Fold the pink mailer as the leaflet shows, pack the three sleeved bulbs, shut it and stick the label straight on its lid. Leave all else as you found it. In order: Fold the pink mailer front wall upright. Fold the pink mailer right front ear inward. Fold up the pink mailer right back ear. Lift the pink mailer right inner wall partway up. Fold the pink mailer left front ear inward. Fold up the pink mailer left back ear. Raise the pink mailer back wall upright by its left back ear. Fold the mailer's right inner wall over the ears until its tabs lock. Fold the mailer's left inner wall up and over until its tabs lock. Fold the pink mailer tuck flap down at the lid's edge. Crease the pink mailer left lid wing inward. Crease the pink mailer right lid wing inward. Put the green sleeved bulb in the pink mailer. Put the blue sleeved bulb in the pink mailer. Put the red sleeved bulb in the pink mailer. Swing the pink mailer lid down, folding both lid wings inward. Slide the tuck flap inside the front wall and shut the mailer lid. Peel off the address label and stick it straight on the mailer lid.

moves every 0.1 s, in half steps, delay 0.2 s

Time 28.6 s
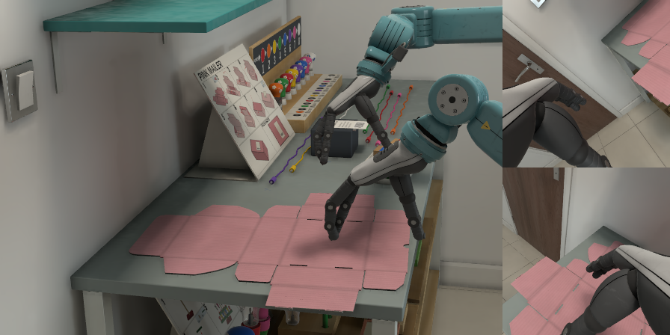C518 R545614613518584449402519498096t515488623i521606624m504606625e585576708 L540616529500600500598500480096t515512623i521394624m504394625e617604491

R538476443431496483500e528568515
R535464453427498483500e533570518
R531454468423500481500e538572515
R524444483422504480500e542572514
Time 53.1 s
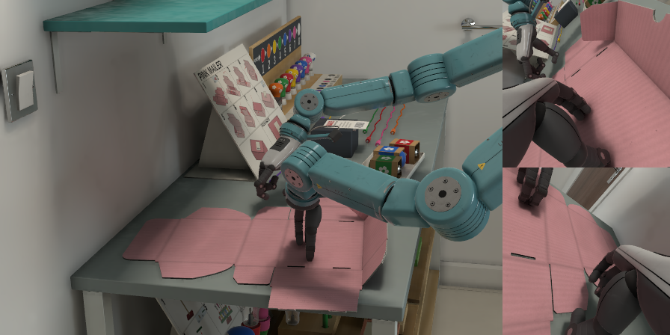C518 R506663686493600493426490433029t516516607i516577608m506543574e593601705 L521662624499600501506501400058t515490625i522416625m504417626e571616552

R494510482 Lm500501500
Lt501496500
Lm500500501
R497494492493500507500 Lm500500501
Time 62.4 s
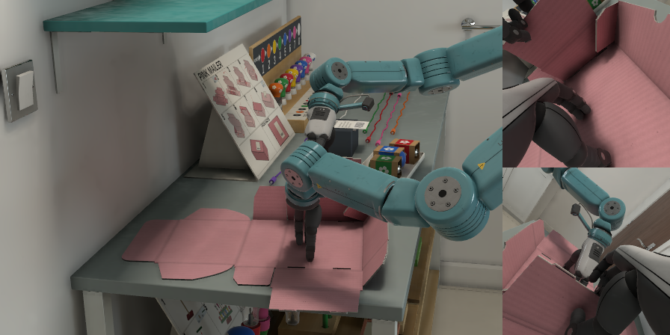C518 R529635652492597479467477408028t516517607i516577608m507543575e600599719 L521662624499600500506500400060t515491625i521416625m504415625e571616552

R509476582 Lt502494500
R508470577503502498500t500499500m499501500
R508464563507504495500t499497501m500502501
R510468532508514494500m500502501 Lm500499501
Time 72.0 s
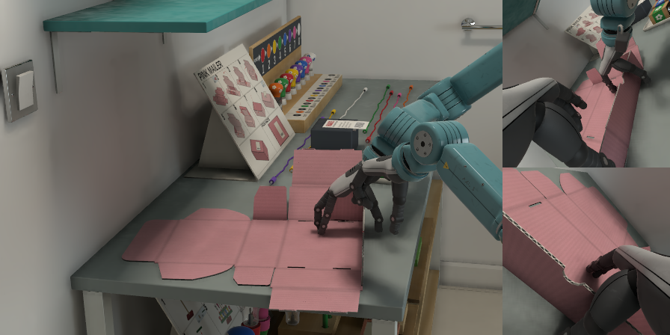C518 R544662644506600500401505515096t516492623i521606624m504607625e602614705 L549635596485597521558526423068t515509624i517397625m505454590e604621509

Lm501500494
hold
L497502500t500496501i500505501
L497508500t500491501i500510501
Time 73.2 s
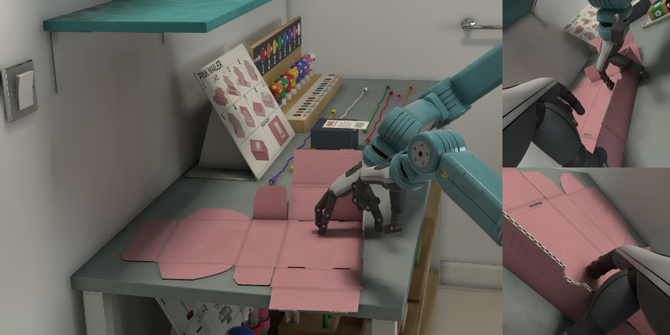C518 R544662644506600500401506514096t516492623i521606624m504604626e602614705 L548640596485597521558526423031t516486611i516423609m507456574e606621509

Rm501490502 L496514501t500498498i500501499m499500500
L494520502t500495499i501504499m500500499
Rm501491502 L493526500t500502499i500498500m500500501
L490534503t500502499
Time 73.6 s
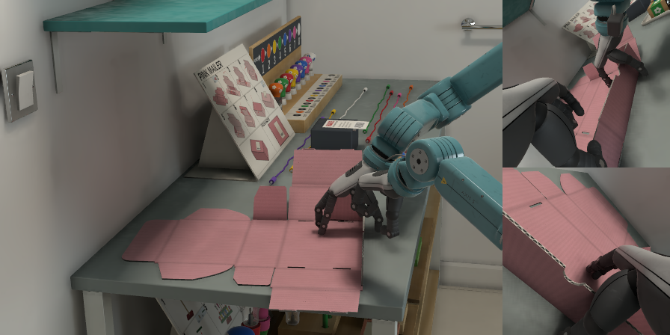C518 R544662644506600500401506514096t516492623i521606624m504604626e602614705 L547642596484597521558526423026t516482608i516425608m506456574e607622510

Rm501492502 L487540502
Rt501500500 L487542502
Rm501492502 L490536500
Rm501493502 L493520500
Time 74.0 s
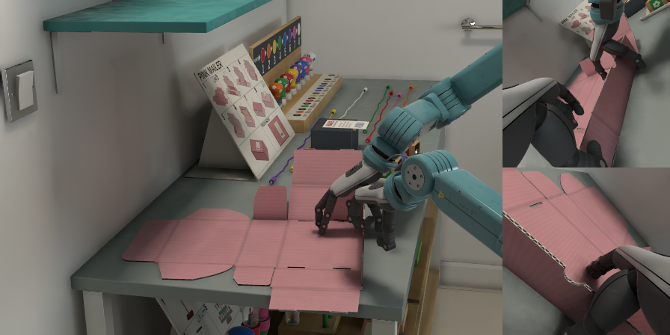C518 R544662644506600500401506514096t516492623i521606624m504604625e602614705 L545650596485597521558526423028t516483607i516423608m506456575e608624511

hold
L498504501
Rm501493502
Rt499500500m501494502
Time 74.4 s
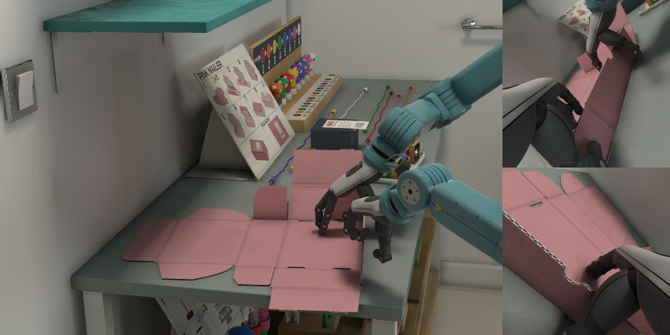C518 R544662644506600500401506514096t516492623i521606624m504605625e602614705 L544653597484597521558526423029t516483607i516423608m506456574e608624511

Lm500501501
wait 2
Rm500494503 Lm499500501
Rm500495503
L486502500500502500500
Rm501495502 L462502505500506500500e472500512
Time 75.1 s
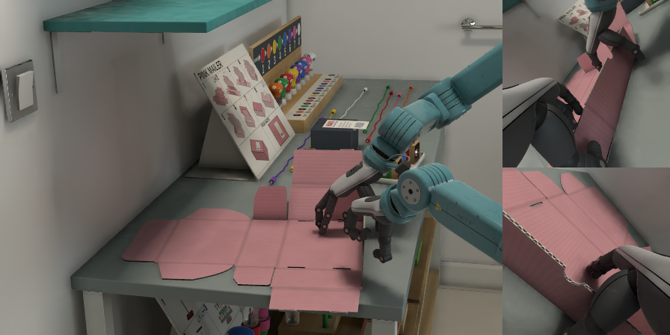C518 R544662644506600500401506514096t516492623i521606624m504605625e602614705 L544653597484597521558526423028t516483607i516423608m506457574e609624511

L443500513500514500500e448494520
L439500524500524500500m501500500e433488526
L443498538500530500500
Rm501496502 L455498551500532500500
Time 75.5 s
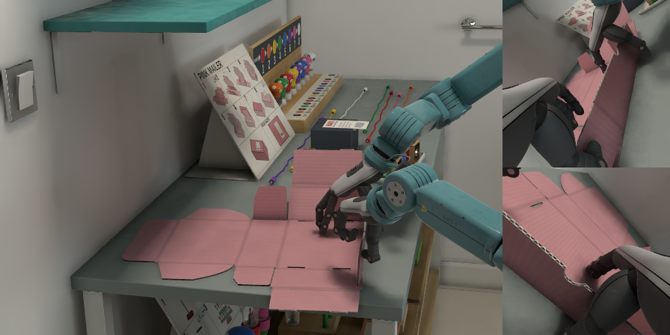C518 R544662644506600500401506514096t516492623i521606624m504606626e602614705 L537653599486597522552526419029t516484607i516423608m506457575e599623515

L475500562500532500500
L493500566500532500500
Rt501500500m501496501 L512500562502530499500
L529498558502528499500
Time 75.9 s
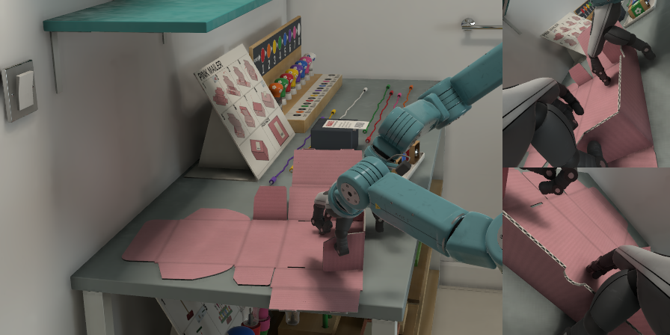C518 R544662644506600500401506514096t516492623i521606624m504606626e602614705 L529653610491597524532526409029t516484607i516423608m506457575e586622525

L539500548500522500500
Rm501496502 L544500538500514500500
L533502523500508500500
Rm501497502 L515502511
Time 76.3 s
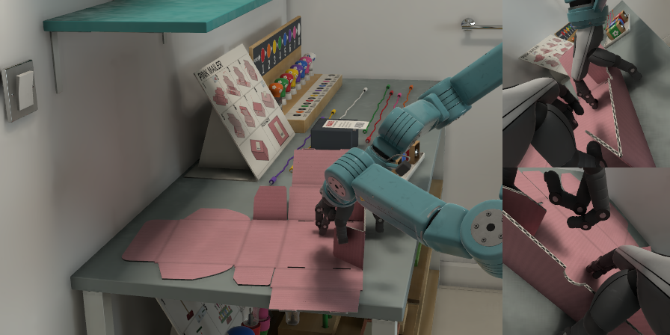C518 R544662644506600500401506514096t516492623i521606624m504606625e602614705 L536653621496597526514526405029t516484607i516423608m506457575e584622531

L502502503
hold
Rt499500500 Lt501499500
hold
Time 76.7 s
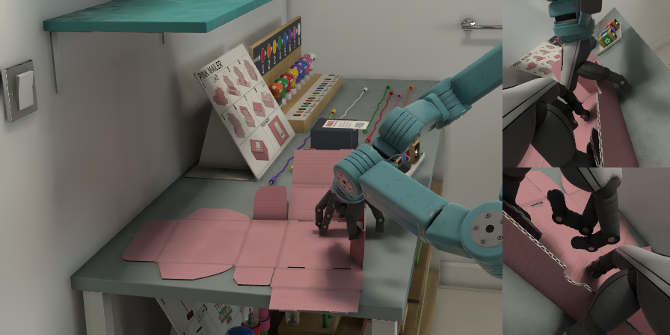C518 R545662644506600500401506514096t516492623i521606624m504606625e602614705 L540653623496597526512526404029t516484607i516423608m506457575e584623532

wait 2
Rm501497503
Lt501501500
L496500498
L481492491500498500500t500501500
L463480479500496500500
L456464470499490498500
Rt501500501 L458452461499486498500
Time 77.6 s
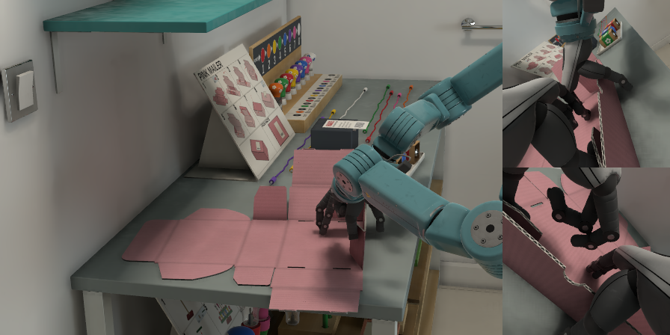C518 R545662644506600500401506514096t515492623i521606624m504606626e602614705 L538651622496597526513526404029t516484607i516423608m506457575e583622531

Rm502497501 L455452454500484500500
L445464443500484500500
Rt500501500 L434488434499486498500
L423510432497486500500
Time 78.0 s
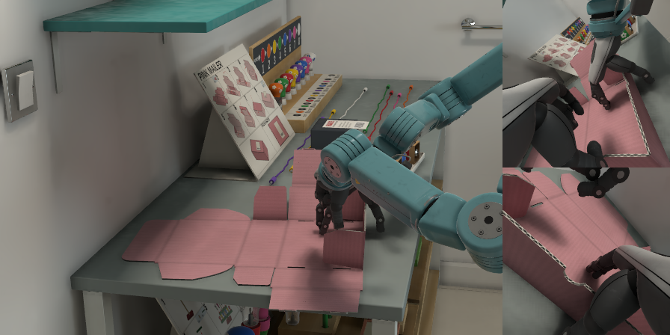C518 R545662644506600500401506514096t516491623i521606624m504606625e602614705 L528642613494597525522526406029t516484607i516423608m506457575e581617526

Rt500501500 L416528437494486499500
Rt500502501 L415542445493488497500
Rm501497502 L417558463489490495500
Rt500501500 L423574481484490494500
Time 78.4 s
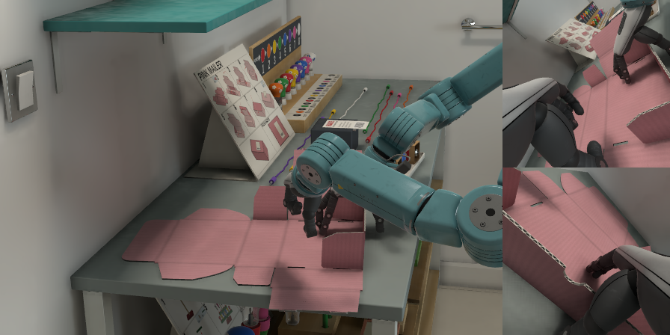C518 R545662644506600500401506515096t516492623i521606624m504606625e602614705 L512644599493597522532523408029t516484607i516423608m506457575e577613526

L433580496482490496500
L444576501484492494500
Rt499499500 L465564503488494496500
L485550506
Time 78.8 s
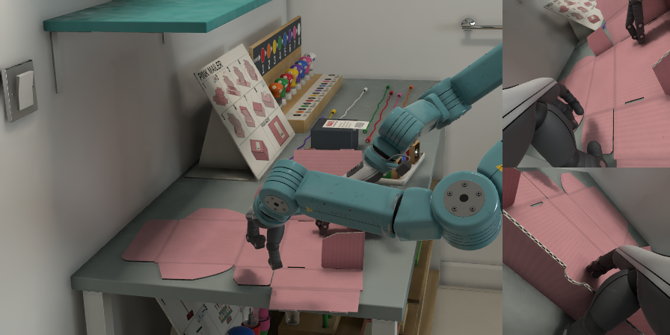C518 R545662644506600500401506515096t516493623i521606624m504606625e602614705 L497659595496599512539513409029t516484607i516423608m506457575e569611539

L496530512
Rt500501500 L500514517
Rm501497502 L500508514
L501506512t500499500
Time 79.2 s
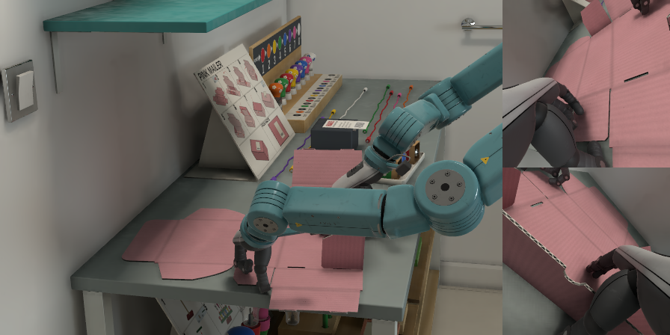C518 R545662644506600500401506515096t515492623i521606624m504607625e602614705 L494667596496600508541509409029t516484607i516423608m506457575e568611544

Rt500501500 L500496510510500503500
L500482507520500508500
L500470507524500510500t502498499
L501464512521500509500t503497499
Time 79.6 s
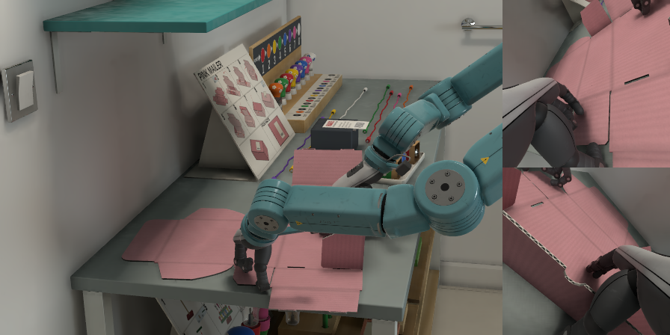C518 R545662644506600500401506515096t516493623i521606624m504606625e602614705 L494666597495599511541512409030t514485608i516423608m506457575e570612542

L501462519516500506500
Rm502497502 L503462525510500503500t504497498
L505466531
L507470537
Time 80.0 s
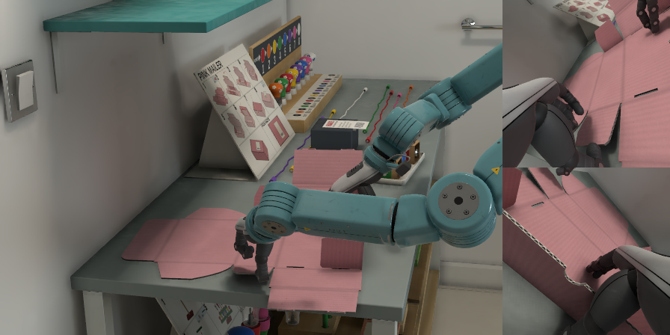C518 R545662644506600500401506515096t516493623i521606624m503607625e602614705 L494658598489596524539526412029t514484607i516423608m506457575e572614539

L506474547
L509478557
L509488565t503501500
Rm503496502 L509500567502500499500
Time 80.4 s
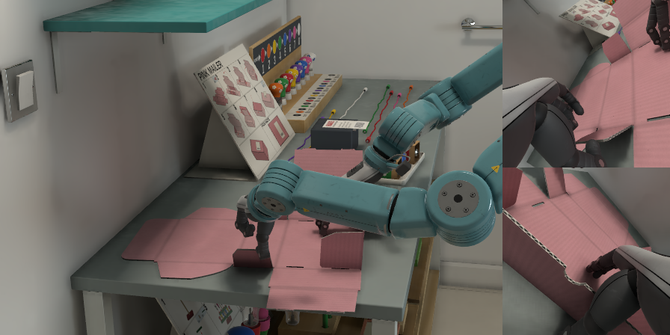C518 R545662644506600500401506515096t516493623i521606624m504607625e602614705 L495650605488596524539527412026t516481606i516423608m506457575e571613540

Rt501501501 L509516567t502503501
L511532563
L509546555t500505501
L505544548t499503501
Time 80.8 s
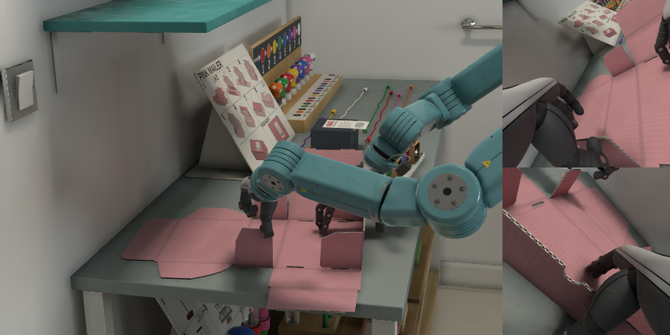C518 R545662644506600500401506515096t516493623i521606624m504607625e602614705 L497649619489596525539527412026t518481606i516423608m506457575e570613548

Rt500500499m502496502 L502548538t499502500
Rm502495502 L502548528t499501500
L500532514t499500500
Rt499500500 Lt498500500
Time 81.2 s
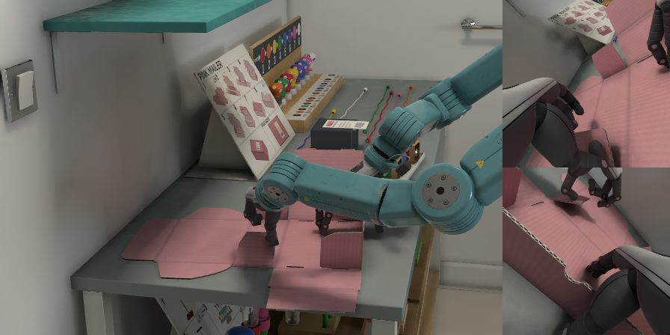C518 R545662644506600500401506515096t517493623i521606624m504607625e602614705 L499659628489596525539527412029t518485607i516423608m506457575e571615556

hold
hold
hold
hold
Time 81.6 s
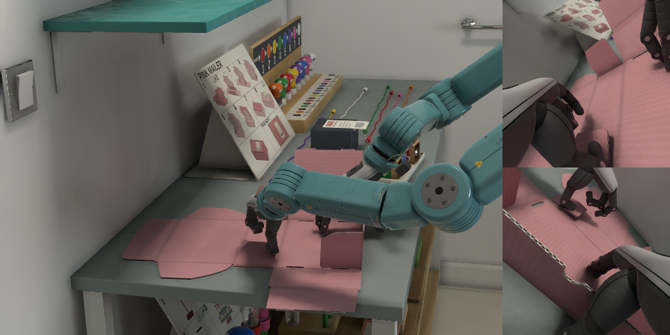C518 R545662644506600500401506515096t516493623i521606624m504607625e602614705 L499661629489596525539528412029t516485607i516423608m506457575e571616556

Lt500499500
hold
Rt499501500 Lt500499499
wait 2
L495478496500502500500
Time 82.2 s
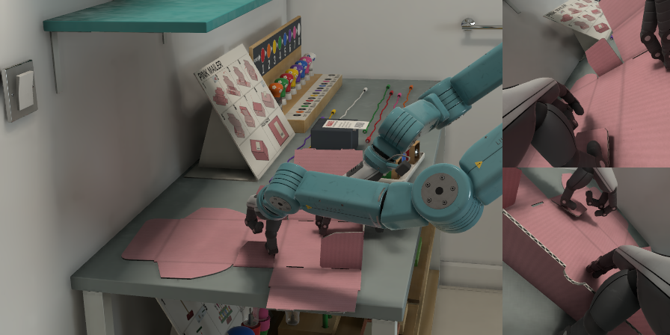C518 R545662644506600500401506515096t516493623i521606624m504607625e602614705 L499661629489596525539528412028t516483607i516423608m506457575e571616556

L492454489
L491436477
L492432469500502500500t500501500
Rm501495502 L494432457500506503500
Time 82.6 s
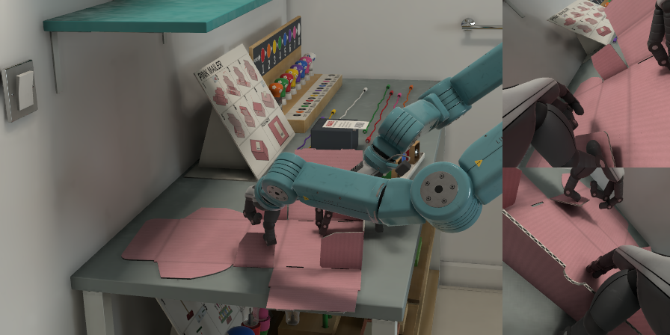C518 R545662644506600500401506515096t515493623i521606624m504607625e602614705 L498653626489596525538528412028t516483606i516423608m506457575e569614553

Rt500500501 L494438450497510507500e490476451
L497450448496518512500
Rm502495502 L502466452493526517500
Rt501501500 L505476455492528520500
